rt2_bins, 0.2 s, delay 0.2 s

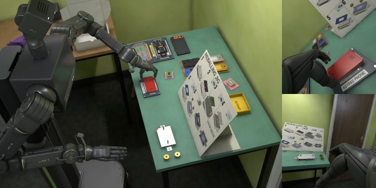R 302 -150 112, 52 50 -69, 85 -29 43, 81, tips 13 -10 103, 18 89 104, 3 90 105, -11 90 102, -24 88 86. L 410 363 54, 0 0 -100, -96 -27 0, 57, tips 13 -4 105, 20 -75 105, 5 -74 105, -9 -33 56, -18 -33 51. Base. Camera 611 -1010 1404, -13 67 -73, 99 7 -10

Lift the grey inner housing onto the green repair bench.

0 128 128 128 128 128 128 0 128 128 128 128 128 128 128 128 128 128 128 128 128 128 128 128 128 122 128 128 128 89 128 133 128 128 126 128 128 127 128 128 128 128 128 128 128 128 128 128
